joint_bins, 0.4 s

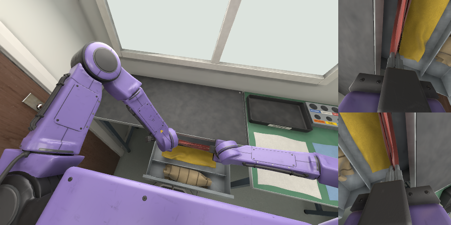R joints 71 54 64 127 -126 -78 26, 375 -170 770, 34 -1 -94, 94 -1 34, 4. L joints 105 4 34 118 -115 -54 57, 378 64 771, 34 0 -94, -94 1 -34, 3. Torso joints 775. Base. Head 12 58. Camera 118 14 1477, 52 11 -85, 21 -98 0

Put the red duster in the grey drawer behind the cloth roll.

117 125 120 129 106 125 144 18 114 123 125 130 113 112 152 0 128 128 128 128 128 128
